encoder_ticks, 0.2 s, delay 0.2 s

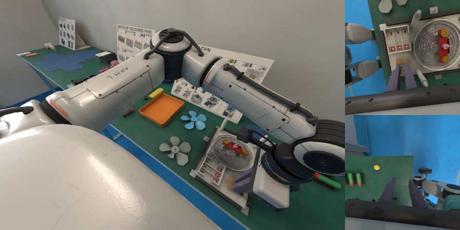R joints 127 81 -108 129 -74 100 -33, 315 -333 137, 0 0 -100, -99 14 0, 40. L joints 100 -1 -100 99 100 -82 8, 330 -63 36, -1 6 -100, 100 1 0, 13. Torso joints 274. Base. Head 37 46. Camera 134 48 445, 56 41 -72, 60 -80 0
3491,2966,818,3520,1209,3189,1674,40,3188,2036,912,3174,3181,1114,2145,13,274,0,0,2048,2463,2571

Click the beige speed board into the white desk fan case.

3492,2966,819,3519,1210,3191,1674,40,3188,2029,909,3171,3179,1110,2148,28,274,0,0,2048,2463,2571
